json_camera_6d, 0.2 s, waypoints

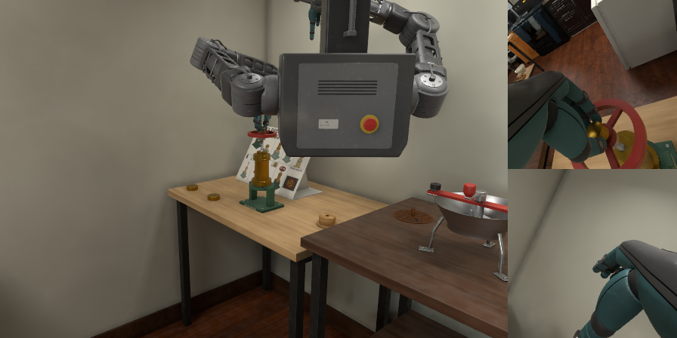R 229 -536 1558, 0 70 72, 20 -70 68, 96, tips 15 -12 123, 21 106 124, 4 106 125, -13 107 122. L 35 -161 1590, 0 97 25, 54 -21 81, 16, tips 17 -30 124, 23 -63 126, 7 -60 125, -10 -43 56. Base. Camera 564, 0 -97 -25
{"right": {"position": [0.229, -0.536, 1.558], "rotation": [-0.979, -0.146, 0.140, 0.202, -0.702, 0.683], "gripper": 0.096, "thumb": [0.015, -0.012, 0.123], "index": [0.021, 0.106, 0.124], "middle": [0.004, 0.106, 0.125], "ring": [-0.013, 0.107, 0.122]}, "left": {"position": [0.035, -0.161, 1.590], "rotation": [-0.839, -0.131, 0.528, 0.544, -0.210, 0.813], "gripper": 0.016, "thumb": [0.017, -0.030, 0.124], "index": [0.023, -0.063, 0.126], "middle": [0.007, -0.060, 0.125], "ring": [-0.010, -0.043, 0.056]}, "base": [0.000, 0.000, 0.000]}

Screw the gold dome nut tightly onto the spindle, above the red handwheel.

{"right": {"position": [0.229, -0.536, 1.558], "rotation": [-0.979, -0.146, 0.139, 0.202, -0.702, 0.683], "gripper": 0.096, "thumb": [0.015, -0.012, 0.123], "index": [0.021, 0.106, 0.124], "middle": [0.004, 0.106, 0.125], "ring": [-0.013, 0.107, 0.122]}, "left": {"position": [0.033, -0.160, 1.590], "rotation": [-0.487, -0.216, 0.847, 0.874, -0.119, 0.472], "gripper": 0.001, "thumb": [0.018, -0.053, 0.116], "index": [0.021, -0.048, 0.120], "middle": [0.006, -0.053, 0.122], "ring": [-0.010, -0.042, 0.056]}, "base": [0.000, 0.000, 0.000]}
